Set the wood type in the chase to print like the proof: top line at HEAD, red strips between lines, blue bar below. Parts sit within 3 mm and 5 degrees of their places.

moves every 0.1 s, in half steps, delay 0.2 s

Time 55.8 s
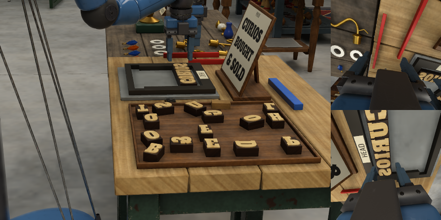C522 R517619658500600500402501479054e462571600 L531619712500600500518500402083e455567690

R485502373498472500500 L513522478500504498470
R486502375498472500503 L503508495
R486500375498470500500
R485500373498470500500
R487502370498472500500 L500500500
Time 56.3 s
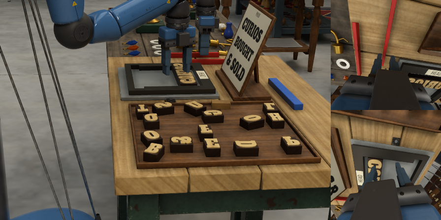C522 R514619622500600501411501454054e448579581 L539625701500600500511500401024e460564686

R487502370498472500500
R487502372498472500500
R485500373498472500500
R485500373498470500500
R485502373498470500500
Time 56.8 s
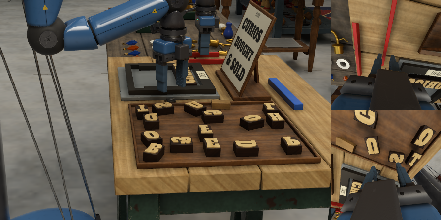C522 R510619587500600501427501431057e434580573 L539625701500600500511500401024e460564687

R487500370498472500500
R487500370496472501500
R487502370496472501500
R489502370498472500503
R487504370498470500500
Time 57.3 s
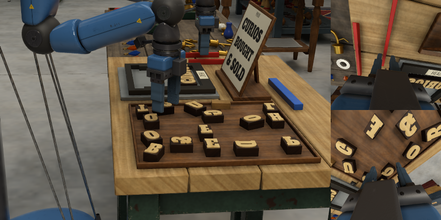C522 R507619552500600501449501414057e433580574 L539625701500600500511500401024e460564687

R486508377498472500500
R490514402498480500500
R493518434498486500500
R496512466
R498504490498498500500
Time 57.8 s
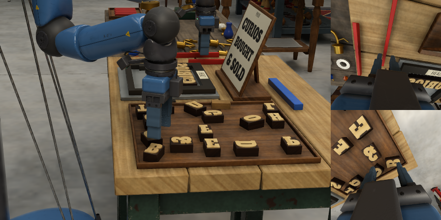C522 R504620520500600501471501404060e442579567 L539625701500600500511500401024e460564687

hold
hold
L494516503
L489534506
L491538506
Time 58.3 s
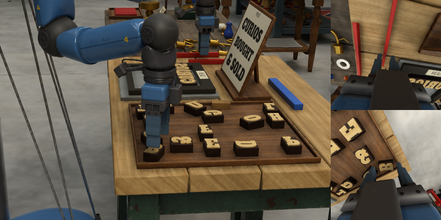C522 R503622516500600500475500403060e443579566 L539625701500600500511500401024e460564687

L496530503500502500476
L500518500
hold
hold
hold
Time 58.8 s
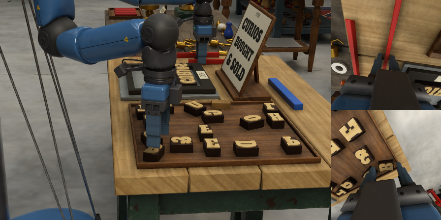C522 R503622516500600500475500403060e443579566 L537633702500600500510500401024e459564687

hold
hold
hold
hold
L500470500
L496442499
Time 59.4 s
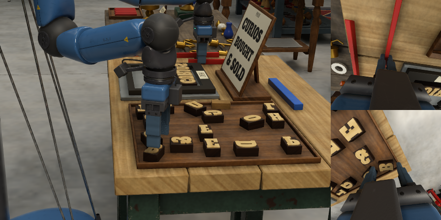C522 R503622516500600500475500403060e443579566 L537633702500600500510500401009e459564687

L481440495
L462450490
L443466483
L427484477
L423494476
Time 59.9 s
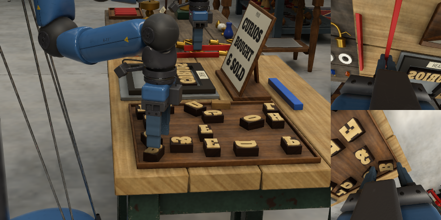C522 R503622516500600500475500403060e444579566 L532620700501600500510500401009e454568686

L425500476
L431502475
L435502476
L443500475500506500500
L449500474500516500500
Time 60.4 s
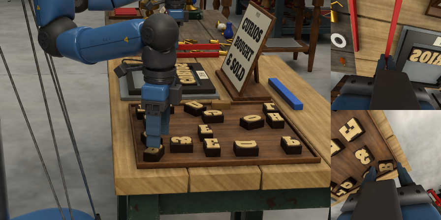C522 R503622516500600500475500403060e443579566 L512618693500600500510500401009e436576682

L455500473498532502500
L463500470498546502500
L471500470500552500500
L477500471500552500500
L485500468500552500500
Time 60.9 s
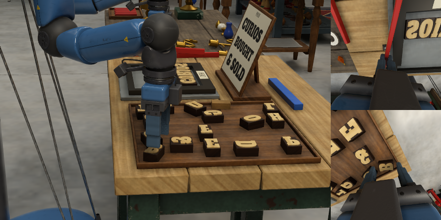C522 R503622516500600500475500403060e443579566 L499618685500600500482500402009e423579679

L493500467500552500500
L499500468500552500500
L507500466500550500500
L515500465500550500500
L519500465500552500500
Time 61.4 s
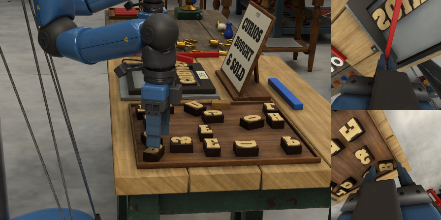C522 R503622516500600500475500403060e443579566 L496619676500600500436500423009e419579677

L522498464498552500500
L528498463498552500500
L532502462500550500500
L533506464500548500500
L526508471500538498500
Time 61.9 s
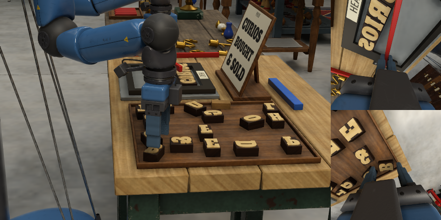C522 R503622516500600500475500403060e443579566 L503619666500600500407500464009e425578676

L517510481500524498500
L507508493500512500500
L502504500
L500502500
hold
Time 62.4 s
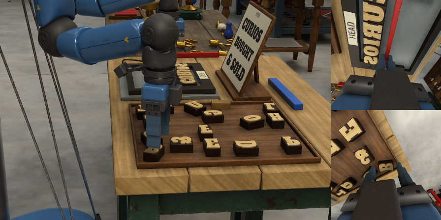C522 R503622516500600500475500403060e443579566 L508621661500600500401500489009e431577674

hold
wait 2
L498512500496500499500
L496524501492500499500
L498526500494500499500
L498522502496500499500
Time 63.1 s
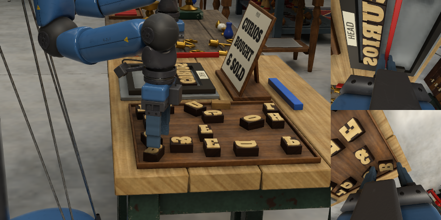C522 R503622516500600500475500403060e443579566 L508623661500600498401500489009e430577674

L499512506
L499504508
L501506506502500500500
L501510504506500501500
L498512502508500501500
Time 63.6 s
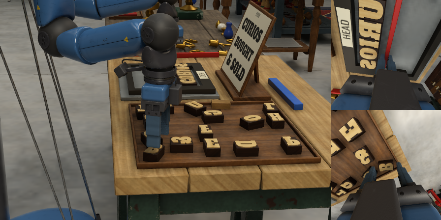C522 R503622516500600500475500403060e443579566 L508627662501600495401500489009e428578675

L498512502506500501500
L500508502
hold
hold
L498500502500500500510
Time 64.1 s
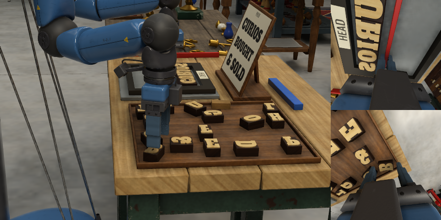C522 R503622516500600500475500403060e443579566 L508630662500600500401500489009e429578674

L498500502500500500506
hold
hold
L500496500
L500478500
L499464494
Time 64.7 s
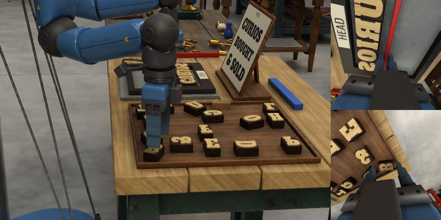C522 R503622516500600500475500403060e444579566 L507630662500600500401500488015e429578674

L490470473
L480488451500500500485
L478502441
L484512442
L492526461
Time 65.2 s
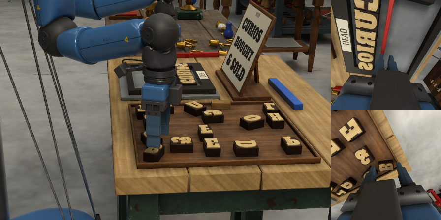C522 R503622516500600500475500403060e443579566 L505624654500600500401500488015e428578673

L501532482
L522522496
L539508504
L543500505
L537498504
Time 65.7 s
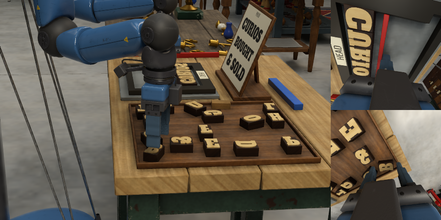C522 R503622516500600500475500403060e443579566 L507630647500600500401500488000e429577671

L525498502
L514498502
hold
hold
L494500499
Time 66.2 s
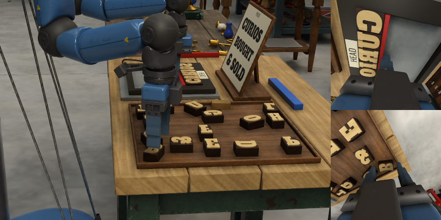C522 R503622516500600500475500403060e443579566 L514630648500600500401500488000e437575670

L486496498
L486476498
L490458500
L492466499
L496482499
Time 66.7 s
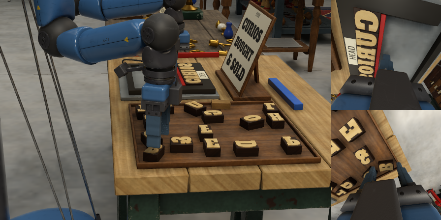C522 R503622516500600500475500403060e443579566 L512627648500600500401500488000e435576670

hold
hold
hold
R492516503500508500500 L500486526
R487534506500514500500 L503472556
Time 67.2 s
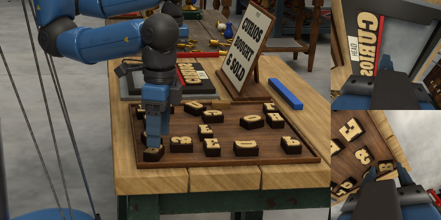C522 R503622516500600500475500403060e443579566 L511623648500600500401500488000e435576670

R489538506500510500500 L504478586
R496532503498504498482 L506490609
R500520500 L507496616
R500506500500500500500 L507498616
L507500616
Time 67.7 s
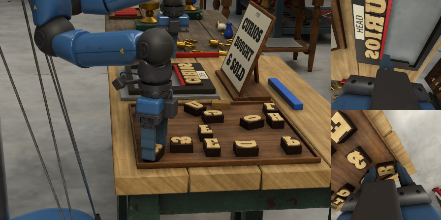C522 R501630517500600500468500405060e441580568 L512619669500600499401500488000e434576675

L507500618
L507496618
L508492612
R500500500500500500490 L506492588
L503494558
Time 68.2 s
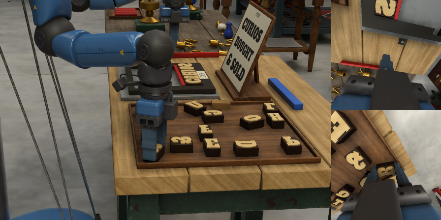C522 R501631516500600500468500405049e441580568 L513618702500600499401500488000e437576683

L503496528
hold
hold
hold
hold
